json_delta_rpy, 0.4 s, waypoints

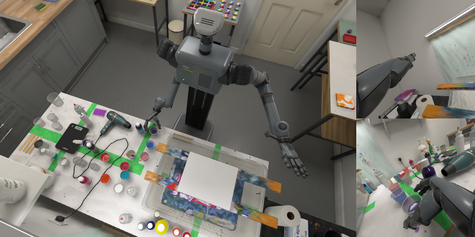R 343 -217 57, 67 57 -47, 66 -75 2, 78, tips 17 -1 124, 28 94 124, 6 94 125, -17 94 121. L 364 612 355, 73 17 -67, -49 -55 -67, 28, tips 58 -103 74, 33 -143 97, 6 -153 101, -22 -144 97. Base. Camera 804 178 1365, -42 -18 -89, -41 91 1

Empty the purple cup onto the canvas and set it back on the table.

{"right": {"position": {"x": 10.1, "y": 8.8, "z": -8.4}, "rotation": {"roll": -0.1, "pitch": 0.1, "yaw": 0.0}, "thumb": {"thumb_x": 0.0, "thumb_y": 0.2, "thumb_z": 0.0}, "index": {"index_x": -0.1, "index_y": 0.2, "index_z": 0.0}, "middle": {"middle_x": 0.0, "middle_y": 0.2, "middle_z": 0.0}, "ring": {"ring_x": -0.5, "ring_y": 0.1, "ring_z": 0.0}}, "left": {"position": {"x": -0.6, "y": -0.2, "z": 0.3}, "grip": 0.30, "index": {"index_x": -0.1, "index_y": -0.3, "index_z": 0.0}, "ring": {"ring_x": -0.2, "ring_y": -0.4, "ring_z": -0.7}}, "base": {"forward": -0.1, "left": 0.0, "turn_left": 0.0}}
